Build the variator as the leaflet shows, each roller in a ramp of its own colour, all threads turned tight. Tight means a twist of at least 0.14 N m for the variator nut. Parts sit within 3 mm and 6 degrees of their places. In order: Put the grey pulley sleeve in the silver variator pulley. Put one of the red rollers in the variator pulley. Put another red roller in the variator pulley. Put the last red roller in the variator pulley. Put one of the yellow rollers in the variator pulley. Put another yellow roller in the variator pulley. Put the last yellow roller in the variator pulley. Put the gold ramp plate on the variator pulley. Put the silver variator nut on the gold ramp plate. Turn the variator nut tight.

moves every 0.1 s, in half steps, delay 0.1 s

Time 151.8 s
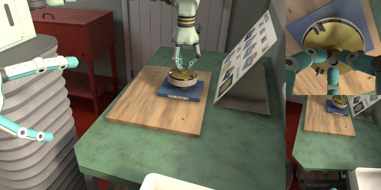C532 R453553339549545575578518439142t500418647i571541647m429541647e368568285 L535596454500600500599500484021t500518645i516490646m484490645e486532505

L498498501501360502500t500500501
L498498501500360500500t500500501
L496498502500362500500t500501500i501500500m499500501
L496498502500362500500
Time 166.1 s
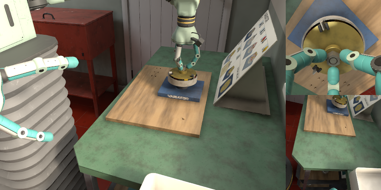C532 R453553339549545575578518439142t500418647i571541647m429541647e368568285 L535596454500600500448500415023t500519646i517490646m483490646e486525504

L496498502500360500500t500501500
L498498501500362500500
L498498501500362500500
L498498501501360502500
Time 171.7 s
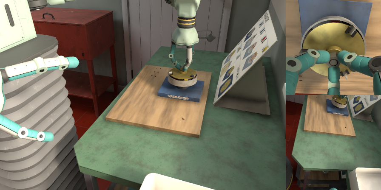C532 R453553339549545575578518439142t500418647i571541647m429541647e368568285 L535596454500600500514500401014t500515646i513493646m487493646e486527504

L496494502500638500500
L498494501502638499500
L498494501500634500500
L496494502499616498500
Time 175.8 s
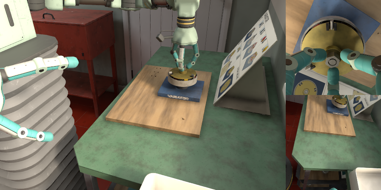C532 R453553339549545575578518439142t500418647i571541647m429541647e368567285 L535596454500600500432500573024t500520647i517490647m483490647e485543504

hold
hold
L497496499500504500500t500496500i496502500m504502500
L498496501500506500500t500495500i495502500m505503500
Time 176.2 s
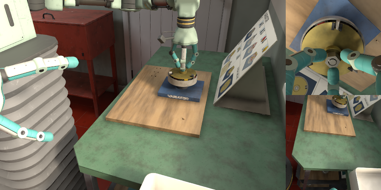C532 R453553339549545575578518439142t500418647i571541647m429541647e368567285 L535596454500600500424500565024t500520647i517490647m483490647e485544504

L498498501500512500500t500495500i495503500
L498498501500518500500t500495500i497502500m505503500
L498498501500534500500t500496498i493504497m506504497
L498498501500554500500t500487493i482510489m518510489
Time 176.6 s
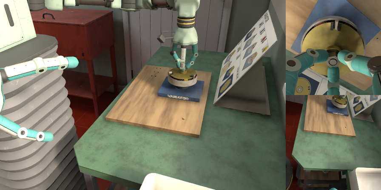C532 R453553339549545575578518439142t500418647i571541647m429541647e368567285 L535596454500600500429500570017t500516647i514492648m485492648e485543504

L498498501500582500500t500479487i473516480m527515480
L496498502499606498500t500478487i472516479m528515479
L496496502499620498500t500478486i471517478m529515478
L496496502499626498500m529516478
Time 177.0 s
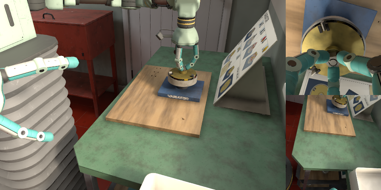C532 R453553339549545575578518439142t500418647i571541647m429541647e368567285 L535596454500600500467500594013t500514646i513493646m487493646e485541504

L498496501500628500500
L498496501500628500500
L497496499500628500500
L496496500499628498500
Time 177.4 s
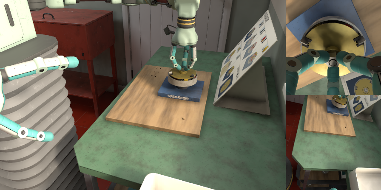C532 R453553339549545575578518439142t500418647i571541647m429541647e368567285 L535596454500600500544500590013t500514645i513493646m487493646e486537505

L496496502499626498500
L496496502499626498500
L496494502502626499500
L496494502501628497500
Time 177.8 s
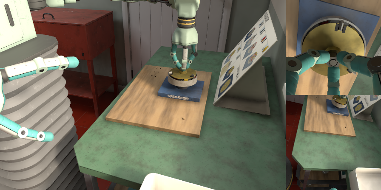C532 R453553339549545575578518439142t500418647i571541647m429541647e368567285 L535597454500600499595501532013t500514646i513493646m487493646e486534505

L496494502499628498500
L496494502499628498500
L496494502500628500500
L496496502500628500500
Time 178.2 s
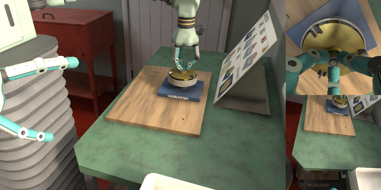C532 R453553339549545575578518439142t500418647i571541647m429541647e368567285 L535596454500600500589500454013t500514646i513493646m487493646e486530505

L496494502499626498500
L496494502499626498500
L496494502499622498500
L498494501500616500500
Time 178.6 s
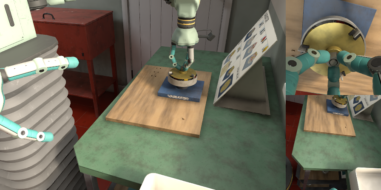C532 R453553339549545575578518439142t500418647i571541647m429541647e368567285 L535597454500600500530500405013t500514646i513493646m488493646e486528504

L498494501500604500500
L498494501499592498500
L496494502499578498500
L496494502499568498500
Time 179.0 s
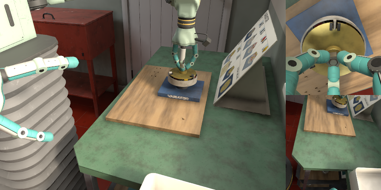C532 R453553339549545575578518439142t500418647i571541647m429541647e368567285 L535597454499600500464500407013t500514646i513493646m487493646e486525504

L496494502500558500500
L496494502500550500500
L496494502500544500500
L496494502500540500500
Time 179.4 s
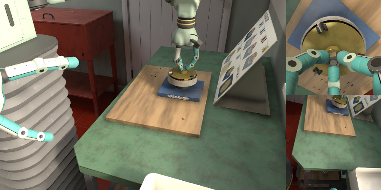C532 R453553339549545575578518439142t500418647i571541647m429541647e368567285 L535597454500600500431500427013t500514646i512493646m487494646e486524504

L496494502500538500500
L496494502500534500500
L496494502500532500500t500478487i473518478m530513478
L496494502500528500500
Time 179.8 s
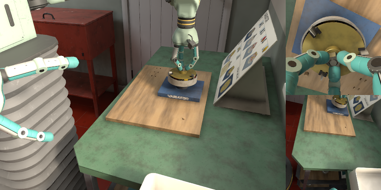C532 R453553339549545575578518439142t500418647i571541647m429541647e368567285 L535597454500600500416500446013t500514646i512492646m487494646e486524503

L496494502500526500500
L496494502499524498500
L496494502499524498500
L497494504500522500500
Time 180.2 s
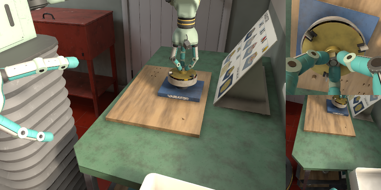C532 R453553339549545575578518439142t500418647i571541647m429541647e368567285 L535597454500600500408500461013t500514646i512491646m486494646e486523503

L497494504500520500500i474520478m532512477
L497494504500518500500
L496494502500518500500
L496494502500518500500
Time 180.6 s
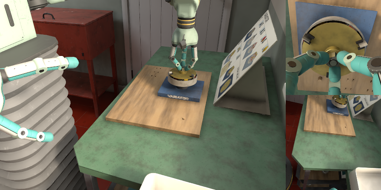C532 R453553339549545575578518439142t500418647i571541647m429541647e368567285 L535597454500600500404500473013t500514646i511491646m486495646e486523503

L498494501500516500500i475521478m532511477
L497494504500512500500
L497494504500508500500
hold
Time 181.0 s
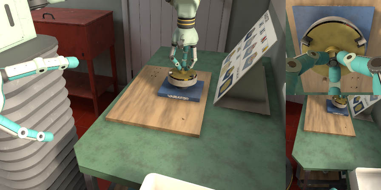C532 R453553339549545575578518439142t500418647i571541647m429541647e368567285 L535597454500600500402500481013t500514646i511491646m486495646e486523503

Li475522478m533510477
hold
hold
L496494502500506500500
L496494502500512500500i476523478m533509477
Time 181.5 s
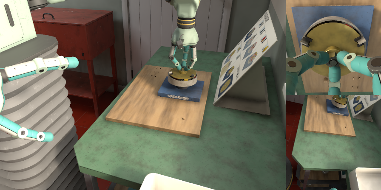C532 R453553339549545575578518439142t500418647i571541647m429541647e368567285 L535597454500600500401500483013t500514646i512491646m486494646e486523503

L496494502499516498500
L497494504499518498500
L497494504500518500500
L499494503500518500500
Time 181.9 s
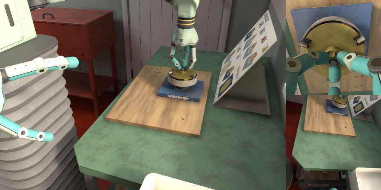C532 R453553339549545575578518439142t500418647i571541647m429541647e368567285 L535597454500600500400500491013t500514646i512491646m486494646e486522503

L498494501500516500500
L496494502500516500500t499478487i477524478m534508477
L497494504500512500500
hold
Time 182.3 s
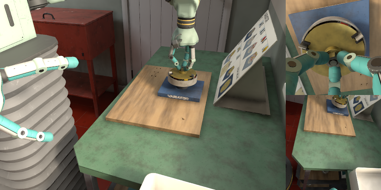C532 R453553339549545575578518439142t500418647i571541647m429541647e368567285 L535597454500600500400500501013t500514646i512491646m486494646e486522503

hold
hold
Lt500488494i486512491m518506490
L498492501t500501500i499500500m501500500
Lt500502500i501499500m499499500
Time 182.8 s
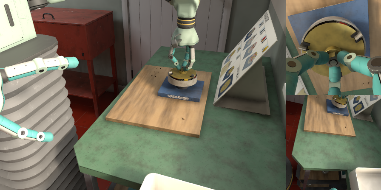C532 R453553339549545575578518439142t500418647i571541647m429541647e368567285 L535597454500600500400500503014t500515646i512491646m486495647e486522503

L497488504t500502500i503499500m499498500
L496470505t500503499i503499499m498498499
L491448509501500497500t500507500i508497500m493495500
L476428531499496489500t500516500i515493500m487491500
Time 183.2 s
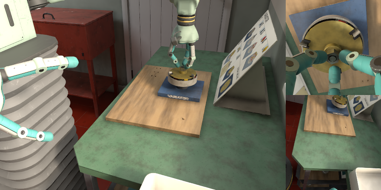C532 R453553339549545575578518439142t500418647i571541647m429541647e368567285 L535593454500600500400500504021t500519646i515489646m483493646e486521503

L457422559498492479500t500518501i517492500m485489500
L438436592495488469500
L425456610494488463500
L420472618494486463500
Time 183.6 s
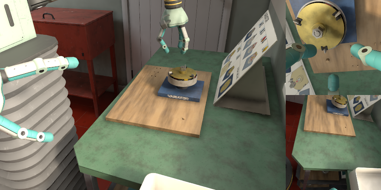C532 R453553339548545575578518439142t500418647i571541647m429541647e368567285 L528581465515599499401515498056t500537647i531482647m469482647e478515518

L422480610492486464500
L440498582494490472500
L460514553495494482500
L481518524
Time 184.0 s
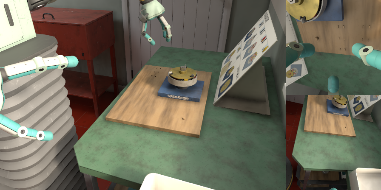C532 R453553339549545575578518439142t500418647i571541647m429541647e368567285 L516579483536593496407535490059t500538647i532481646m467481647e457522542

L491510509
hold
hold
hold
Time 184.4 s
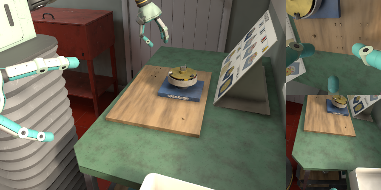C532 R453553339549545575578518439142t500418647i571541647m429541647e368567285 L514581485537593495407536489060t500538647i533481646m467481647e452525546

hold
hold
hold
hold
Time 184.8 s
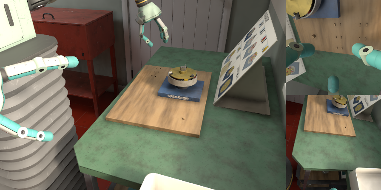C532 R453553339549545575578518439142t500418647i571541647m429541647e368567285 L514581485537593495407536489060t500538647i533481646m467481647e452524546

hold
hold
hold
hold
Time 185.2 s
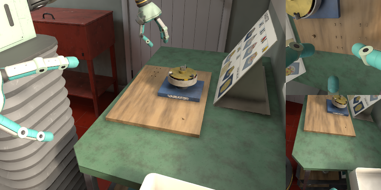C532 R453553339549545575578518439142t500418647i571541647m429541647e368567285 L514581485537593495407536489060t500538647i533481646m467481647e452524546

hold
hold
hold
hold
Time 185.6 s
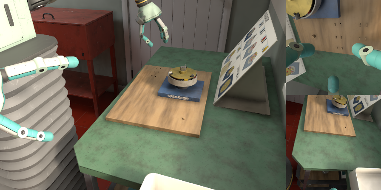C532 R453553339549545575578518439142t500418647i571541647m429541647e368567285 L514581485537593495407536489060t500538647i533481646m467481647e452524546

done
